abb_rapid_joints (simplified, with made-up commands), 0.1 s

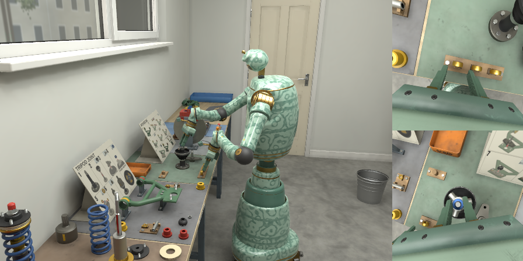R joints 57 3 -61 84 62 -102 -114, 534 59 157, 39 21 -90, 48 -88 0, 25. L joints 24 42 -55 126 51 -103 -87, 374 179 59, 37 -2 -93, -4 -100 1, 47. Torso joints 334. Base. Camera 178 1991 838, 13 -95 -29, -99 -14 0
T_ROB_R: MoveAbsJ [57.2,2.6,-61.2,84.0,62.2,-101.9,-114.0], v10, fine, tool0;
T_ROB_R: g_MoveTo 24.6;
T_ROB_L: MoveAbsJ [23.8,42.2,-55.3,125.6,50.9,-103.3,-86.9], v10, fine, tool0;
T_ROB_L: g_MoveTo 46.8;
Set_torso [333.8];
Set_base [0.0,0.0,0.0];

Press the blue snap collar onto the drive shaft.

T_ROB_R: MoveAbsJ [56.6,2.1,-61.8,81.5,61.2,-99.5,-115.6], v100, fine, tool0;
T_ROB_R: g_MoveTo 12.6;
T_ROB_L: MoveAbsJ [24.1,42.2,-55.1,125.4,51.3,-103.2,-87.1], v20, fine, tool0;
Set_torso [332.9];
Set_base [-0.1,0.1,0.0];
